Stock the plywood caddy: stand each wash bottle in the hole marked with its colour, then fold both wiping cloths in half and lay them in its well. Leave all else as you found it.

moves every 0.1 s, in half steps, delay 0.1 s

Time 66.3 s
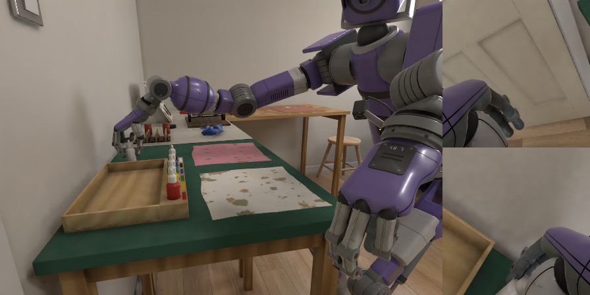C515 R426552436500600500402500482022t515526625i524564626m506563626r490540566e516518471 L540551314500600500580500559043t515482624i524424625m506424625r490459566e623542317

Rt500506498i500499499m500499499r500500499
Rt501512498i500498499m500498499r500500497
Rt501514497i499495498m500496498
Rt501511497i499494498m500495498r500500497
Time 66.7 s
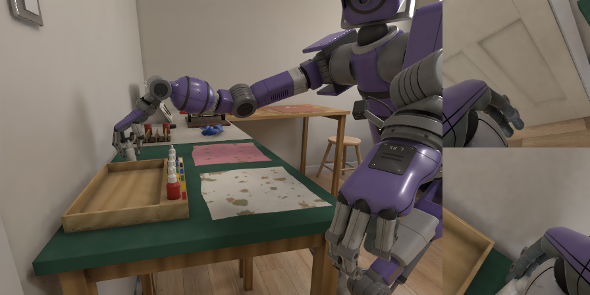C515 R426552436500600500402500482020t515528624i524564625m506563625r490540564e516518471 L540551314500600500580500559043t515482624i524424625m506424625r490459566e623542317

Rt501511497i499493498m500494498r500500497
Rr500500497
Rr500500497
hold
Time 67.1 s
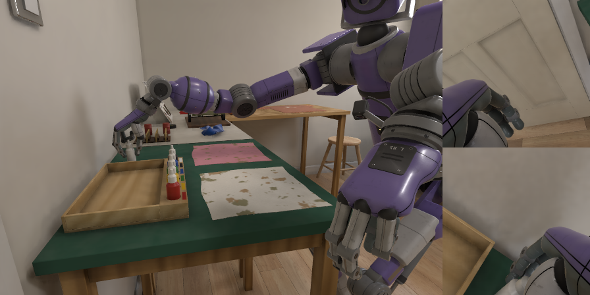C515 R426552436500600500402500482020t515528624i524564625m506563625r490540560e516518471 L540551314500600500580500559043t515482624i524424625m506424625r490459566e623542317

Rr500501497
R500494500
R500484500
R500464500r500501498
R502444500
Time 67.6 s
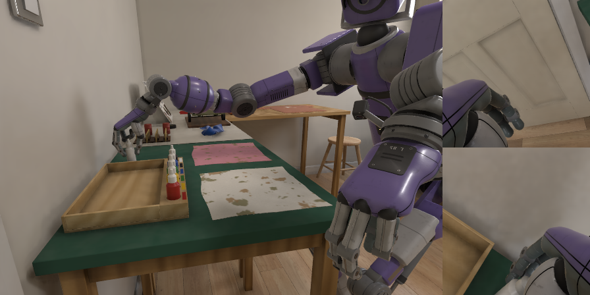C515 R426549436500600500402500482020t515528624i524564625m506563625r490541557e516516471 L540551314500600500580500559043t515482624i524424625m506424625r490459566e623542317

R511440496
R529450489e499496516
R551470481e505516525
R572488473
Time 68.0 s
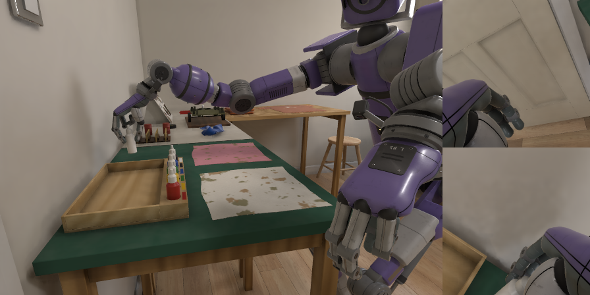C515 R430538434499600500402499483020t515528624i524564625m506563625r490542556e516516474 L540551314500600500580500559043t515482624i524424625m506424625r490459566e623542317

R588498466
R597500462
R597504462
R588512468
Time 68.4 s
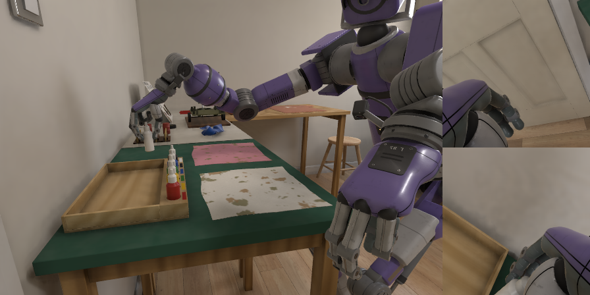C515 R448537427499600500402499482020t515528624i524564625m506563625r490542556e520525479 L540551314500600500580500559043t515482624i524424625m506424625r490459566e623542317

R568518475
R546518483
R527514489
hold
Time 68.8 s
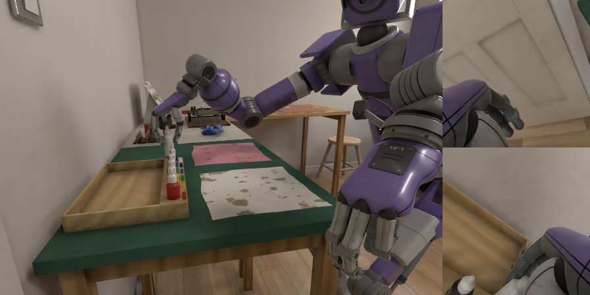C515 R461540423499600500402499482020t515528624i524564625m506563625r490542556e523531480 L540551314500600500580500559043t515482624i524424625m506424625r490459566e623542317

hold
hold
R502504500
R504506501500500502500
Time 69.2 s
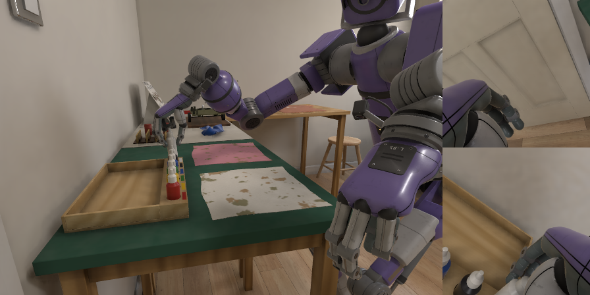C515 R462541422500600500402500482020t515528624i524564625m506563625r490542556e524531480 L540551314500600500580500559043t515482624i524424625m506424625r490459566e623542317

R504508503499500504500
R504510503499500504500
R502516500
R502522500t502511497r500501500
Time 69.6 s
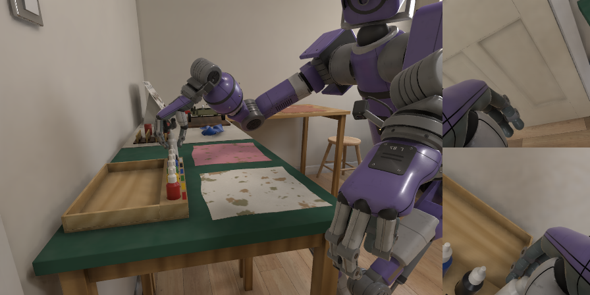C515 R463543423497600500402497482020t515528624i524564625m506563625r490542556e525533481 L540551314500600500580500559043t515482624i524424625m506424625r490459566e623542317

R500528500
R500532500
R500524500
R502514500
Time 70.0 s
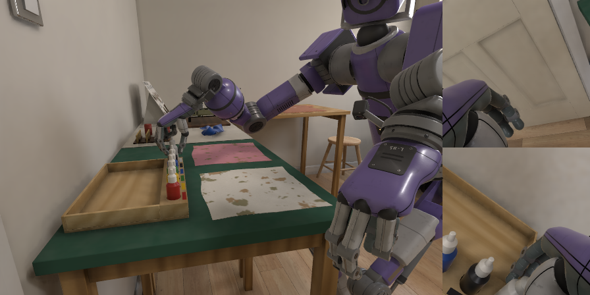C515 R462549423497600500402497482020t516528624i524564625m506563625r490543556e527535482 L540551314500600500580500559043t515482624i524424625m506424625r490459566e623542317

R502508500
hold
hold
hold
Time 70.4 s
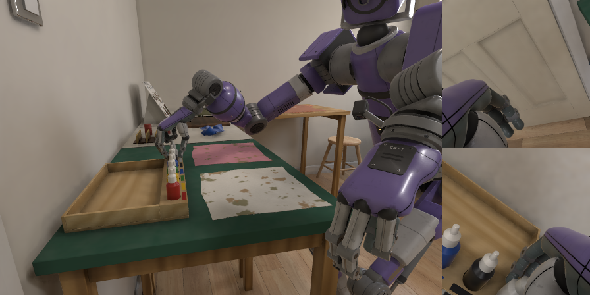C515 R462550423497600500402497482020t516528624i524564625m506563625r490543556e527536482 L540551314500600500580500559043t515482624i524424625m506424625r490459566e623542317

Rt501506499i499496499m500497499
R500500500t500499500i500499500m500499500
Ri500501500m500501500
Rt500499500i500502500m500502500
Rt500499500i500502500m500503500
Rt500497500i500503500m500503500
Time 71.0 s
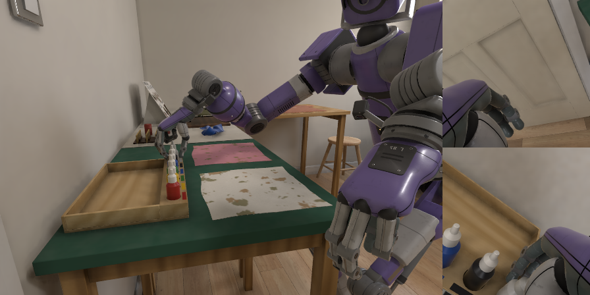C515 R463550423497600500402498482024t516526624i524566625m506565626r490543556e527536482 L540551314500600500580500559043t515482624i524424625m506424625r490459566e623542317

Rt500495500i500505500m500506500r500499504
Rt500497500r500497506
Rr500497507
Rr500499505
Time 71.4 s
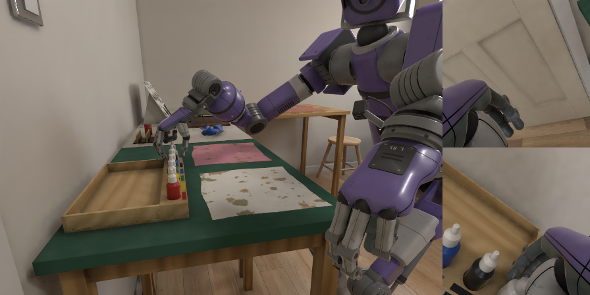C515 R463550423497600500402498482033t516523624i524571626m507571626r490541561e527536482 L540551314500600500580500559043t515482624i524424625m506424625r490459566e623542317

R500494500t499495500i500505500m500505500r500500504 L499500504t500505500i500496500m500496500
R500486500 L496498509500502500500t500508500i500493500m500493500
R500468500 L491494523500506500500
R500448500e480472496 L487492536500510500500
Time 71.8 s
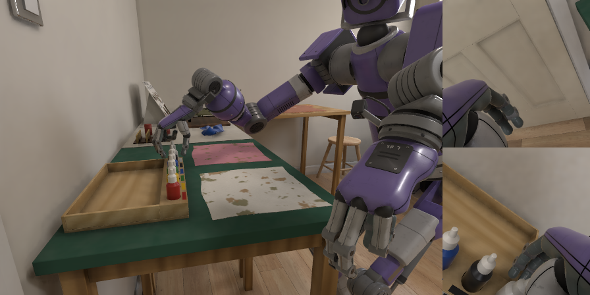C515 R463547423497600500402497482042t515518624i524576626m507576626r490540566e526535481 L539551316500600500582500558056t515489625i524418626m506418626r490459566e622542317

R504438499t500496500i500504500m500504500 L482488551500514502500
R511440498t500492500i500507500m500507500 L476486562500516502500
R527456495 L474484568500518500500
R547476491 L472484572500518500500e450490494
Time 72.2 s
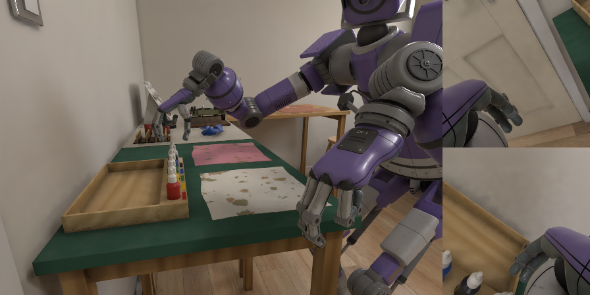C515 R465535422497600500402497482055t515512624i524582626m507582626r490540566e523529480 L535548329499600499588501548058t515490624i524417625m506417625r490459566e614542317

R568496487 L474484572500518502500e452476485
R585508484 L474484572502518502500e452472485
R595514482 L474484572502520500500e446478494
R600514481500500500500e508508510 L472482572502520500500e442476497
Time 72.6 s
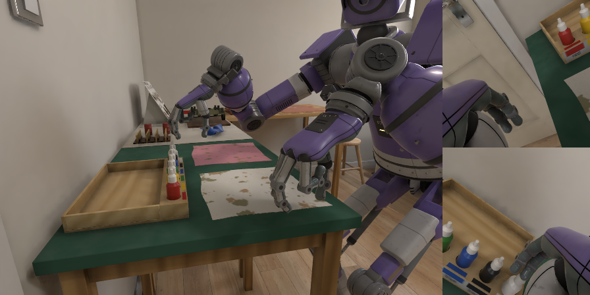C515 R482535419497600500402497482058t515510624i524583626m507583626r490540566e526534480 L529544344498600499593502536058t515490624i524417625m506417625r490459566e603538315

R600514481e493484523 L474484570502518502500e442474497
R600514481e477454532 L474484570500518502500e440478505
R591512481e470436527 L475486564500516500500e443480509
R582512485e470432517 L476486559502516500500e449478508
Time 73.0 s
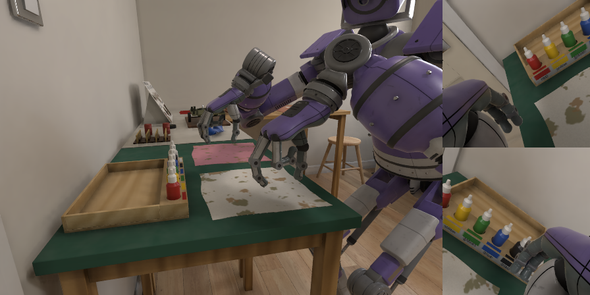C515 R502538415496600500402496483058t515510624i524583626m507583626r490540566e522527485 L523541359498600499597502524058t515490625i524417625m506417625r490459566e590533316

R563510490e474444507 L483490546502512500500e463480503
R540506494e484462501 L490494529502508502500e478484500
R524502494e490478498 L495496515e488490500
R509502498e496492499 Le496496499
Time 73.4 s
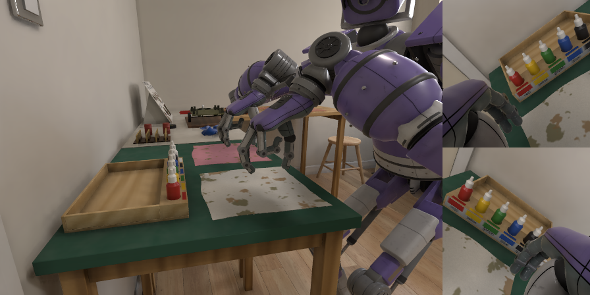C515 R512540413496600500402496483058t515510624i524583626m507583626r490540566e518518486 L521540365497600499598503518058t515490624i524417625m506417625r490459566e584529316

L500500502
hold
hold
R500508500e501498506 L500508500
R502520500e500492512 L500520500
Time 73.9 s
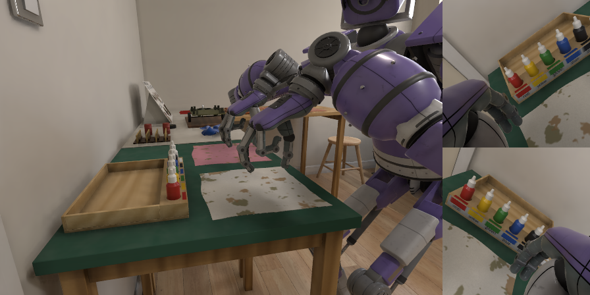C515 R512540413497600500402497483058t515510624i524583626m507583626r490540566e518518486 L521540366497600500598503518058t515490625i524417625m506417625r490459566e584529316

R502538502e502492519 L502540500
R502554502e502490523 L502554502
R502564502e506504522 L502562502
R501564504e513520517 L504564503
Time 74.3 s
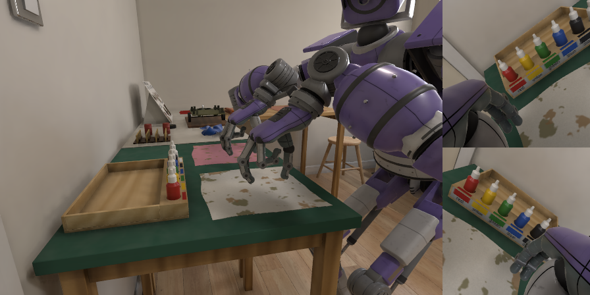C515 R512549414497600500402497483058t515510624i524583626m507583626r490540566e519516490 L521549366497600500598503518058t515490624i524417625m506417625r490459566e590533316

R504558503e514526513 L504558503
R502542502 L502544502
R502528502 L500530500
R500516500 L500516500
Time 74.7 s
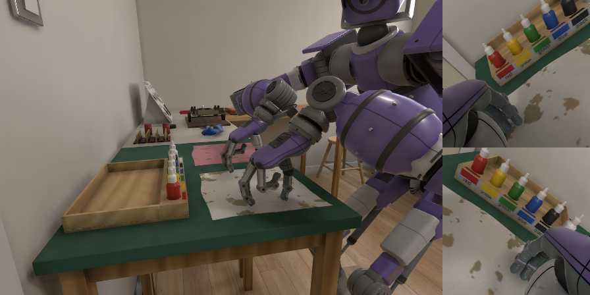C515 R513560414497600500402497483058t515510624i524583626m507583626r490540566e521521492 L522560367497600500598503518058t515490624i524417625m506417625r490459566e594537317

R500508500 L500506500
hold
hold
hold
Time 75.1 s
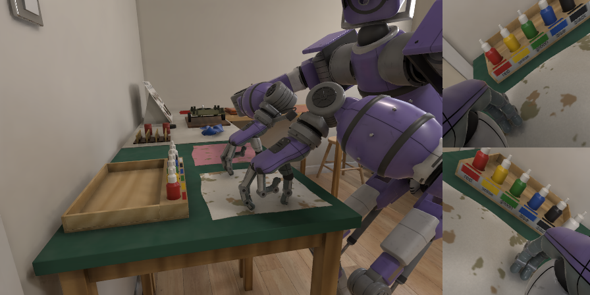C515 R513560414498600500402498483058t514510624i524583626m507583626r490540566e521521492 L521560367497600500598503518058t515490624i524417625m506417625r490459566e594537317

R500506500t501504501i500497500m500497500 Lt500495500i500503500m500503500
R498506500t501506500i500495500m500495500 L498506498t500493500i500505500m500505500
R496506499i500495500m500495500 L496506497m500505500
R492506498t501505500i500495500m500494500 L493506497t500494500i500505500m500505500
R490506498t501501500i500494500m500494500 L490506498t500499500i500505500m500505500
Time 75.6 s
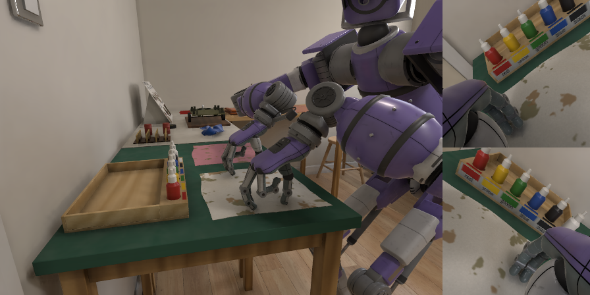C515 R513560414498600500402498483053t514510624i524578626m507578626r490540566e521521492 L521560367497600500598503518053t515490624i524422625m506422626r490459566e594537317

R488506498t501501500i500494500m500494500 L488506498t500499500i500505500m500505500
R488506500t501502500i500494500m500494500 L489506496t500498500i500506500m500505500
R490506500t501502500i500494500m500494500 L489504496t501498500i500506500m500505500
R490506500i500494500m500494500 L489504496t500498500i500506500m500505500
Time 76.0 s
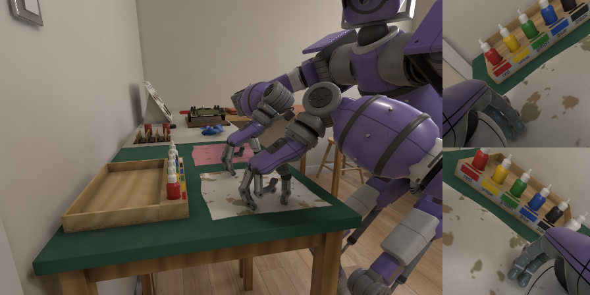C515 R511560414498600500402498482051t514504624i524570626m507570626r490540566e521521492 L520560366498600500598502518052t515495624i524429626m506428625r490459566e593537317

R488506498t501503501i500494500m500494500 L488504498i500506500m500505500
R490506498i500494500m500494500 L490504498i500506500m500505500
R490506498t501504501i500494500m500494500 L490504498i499506500m500505500
R490506498t501502500i500494500m500494500 L490504498i499506500m500505500
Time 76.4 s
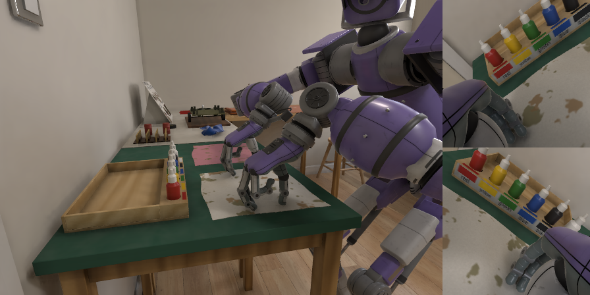C515 R509560413497600500402498483047t514501624i524563626m507563626r490540566e521520492 L518560366497600500598503518047t515498624i524436626m506435625r490459566e592537318

R490506498t501502500i500494500m500494500 L490504498i500506500m500505500
R492506498i500494500m500494500 L491506496i500506500m500505500
R492506498i500494500m500494500 L491506496i500506500m500505500
R492506498i500494500m500494500 L490506498i500507499m500505500
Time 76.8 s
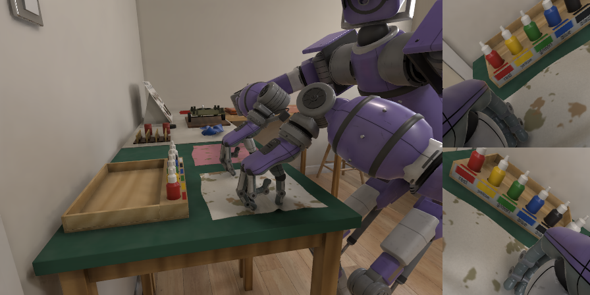C515 R508560413497600500402497483040t515500624i524555626m507556626r490540566e521520492 L516560366497600500598503518040t515497624i524443626m506442625r490459566e592537318

R492508498i500494499m499494499 L492506498i500507499m500505500
R492508498i500494498m499494499 L492506498i500506499m500505500
R492508498t500506500i499498499m500498499 L490506498t501496500i500505499m500505500
R490506498t500511501i499499500m500498499r500500499 L490506498m500505500
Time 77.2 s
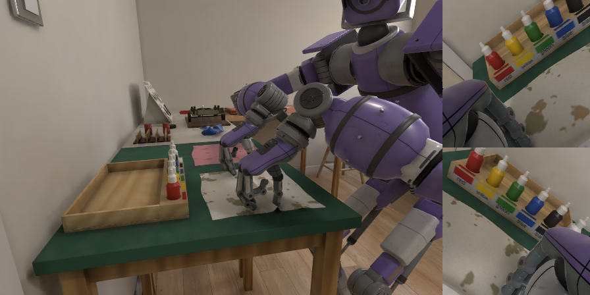C515 R506560413497600500402497483034t515499624i524547624m506550625r490540566e521520492 L515560365497600500598503518033t514497624i524451625m506448625r490459566e591537318

R490506500t501516500i499498499m500497498r500500497 L490506498m500505500
R490506500t501517500i499496498 L492506498500500500500t501491500i499500500m500501499
Rm499497498r500500497 Lt501485500i498503499m500503498r500500498
Rt501517500i499497499m499495499r500500497 Lt501480499i498505498m500505497r500500497
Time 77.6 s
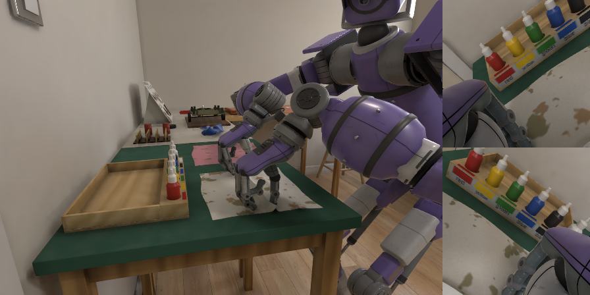C515 R505560413498600500402498482027t515503624i522544623m506547623r490540563e521520492 L514561365498600500598502518029t515496624i523453624m506452625r490459565e590537319

Rt501517500m500495500 Lt501480499r500500497
Rm500496500r500500497 Lt501481499m499504499r500500497
Rt501518499 Lt501485499r500500497
Rt501518499r500501497 Lt501487499r500500497
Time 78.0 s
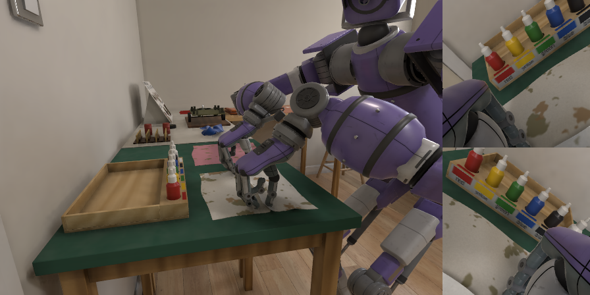C515 R505560413498600500402498482019t515508625i522542622m506541623r490540559e521520492 L514560365498600500598502518012t515485624i522458623m506458622r490459561e590537319

Lt501488499r500499497
R498502500500500500500t501515499 L498502500500500500500t501488498r500499497
Rr500501499
Rt500509499 Lr500499498
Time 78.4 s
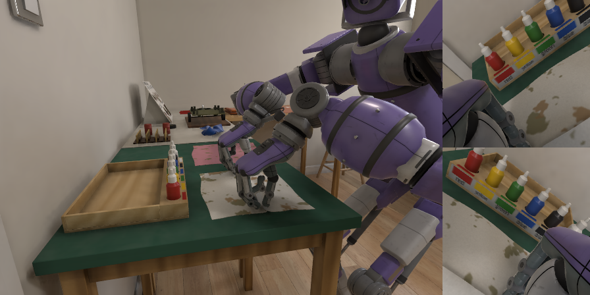C515 R505560413499600500402499482006t516521624i522542622m505541623r490541557e521520492 L514561365498600500598502518001t515474623i522458623m505459622r490458557e590537319

Rr500501499 Lt500497500
Rt500505499r500501499 Lt500497500r500499499
Rt500504499
hold
Lt500497499
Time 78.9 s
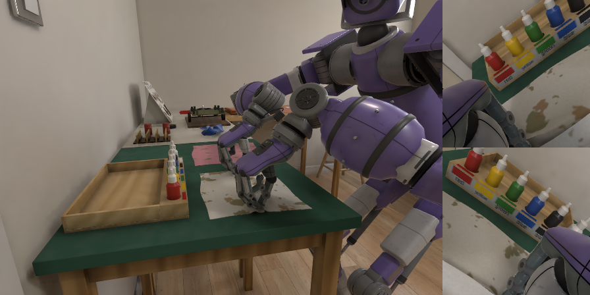C515 R505560413498600500402498482001t516526623i522542622m506541623r490543556e521520492 L514561365498600500598502518000t516471623i522457623m505458622r490457556e590537319

hold
R500500500
R500498500t500503500 L500498500
R500496500 L500496500
R500494500 L500494500
R500488500t500503499 L500488500
R500480500 L500480500
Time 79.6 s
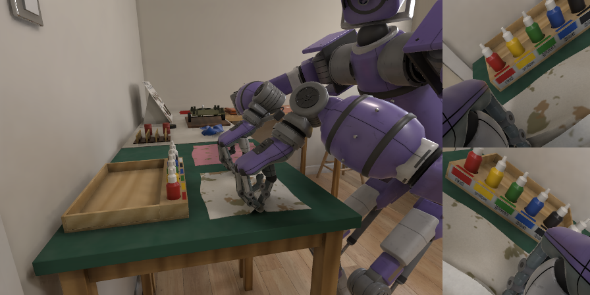C515 R505560413498600500402498482000t516527624i522542623m506541623r490543556e521519492 L514560365498600500598502518000t516471623i522457623m505458622r490457556e590537319

R498470500 L500470500
R498464500 L500462500
R500468500 L500466500
R502478498 L500476500
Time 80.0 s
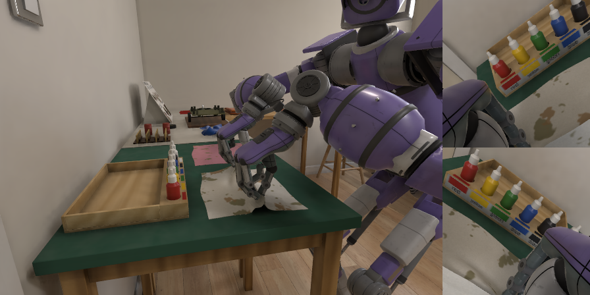C515 R505553413498600500402498482000t516527623i522542623m506541623r490543556e520517491 L514553365498600500598502518000t516471623i522457623m505458622r490457556e587534319

R500488500 L500486500
R500494500
hold
hold
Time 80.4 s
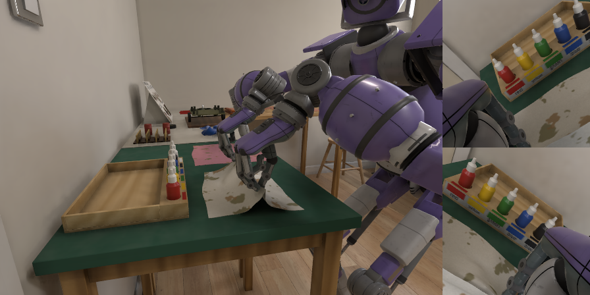C515 R505551413498600500402498482000t516527623i522542623m506541623r490543556e519516491 L514550365498600500598502518000t516471623i522457623m505458622r490457556e586534319

hold
R498492500 L498492500
R500480500 L500480500
R500462500e491476496 L500462500
R500446500e487464493 L500444502
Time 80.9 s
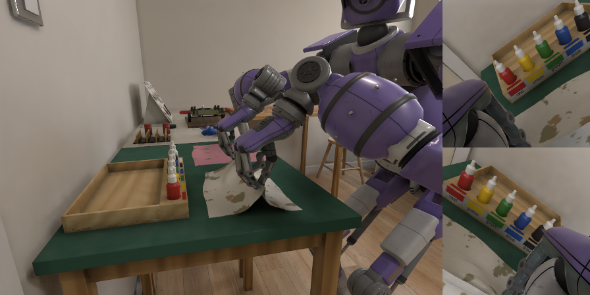C515 R505548413498600500402498482000t516527623i522542623m506541623r490543556e518514490 L514548365498600500598502518000t516471623i522457623m505458622r490457556e584532319

R493430503e484442497 L493430503
R485422505e485422505 L485424505e451450499
R469420510e491420515 L469420510e446424494
R454418516e499434518 L454418516e442404495
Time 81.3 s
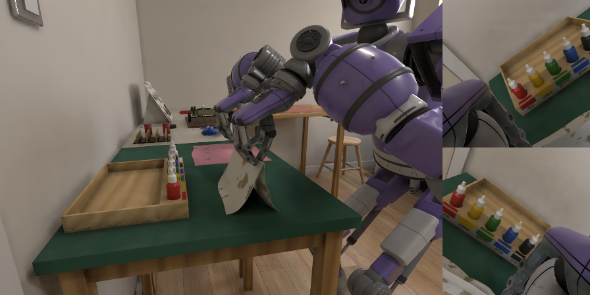C515 R503533413498600500402498482000t516527623i522542623m506541623r490543556e515499491 L511533366498600500598502518000t516471623i522457623m505458622r490457556e574522318

R439418521500500502500e504450521 L439418523500500502500e437408510
R430422525499500504500 L430422525e437430529
R430428523 L432428525499500504500e445432532
R443442520499500504500 L443442521499500504500e460440527
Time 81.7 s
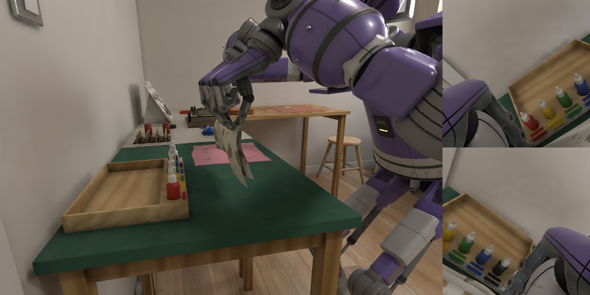C515 R490516418497600500402497482000t516527623i522542623m506541623r490543556e516490495 L498516371497600499598503518000t516471623i522457623m505458622r490457556e561504323

R461460513 L461460513
R478478508 L476478508
R489490504
R496498501 L496498501
